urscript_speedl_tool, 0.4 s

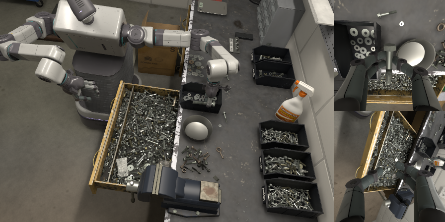R -259 953 760, 54 82 20, 77 -57 29, 27, tips 0 -23 145, 12 21 146, -12 21 146. L 287 1042 823, 6 100 -1, -14 0 -99, 10, tips 0 14 145, 12 -14 146, -12 -13 147. Camera 1297, 6 81 59, 100 -8 0

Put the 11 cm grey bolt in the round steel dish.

speedl(in_tool([0.003, 0.001, -0.002, 0.00, 0.00, 0.00]), a=5) # right
rq_move(200) # right
set_thumb([0.000, 0.000, 0.000]) # right
set_index([0.000, 0.000, 0.000]) # right
set_middle([0.000, 0.000, 0.000]) # right
speedl(in_tool([-0.005, 0.050, 0.001, 0.01, -0.01, 0.00]), a=5) # left
rq_move(255) # left
set_thumb([0.000, 0.000, 0.000]) # left
set_index([0.000, 0.000, 0.000]) # left
set_middle([0.000, 0.000, 0.000]) # left
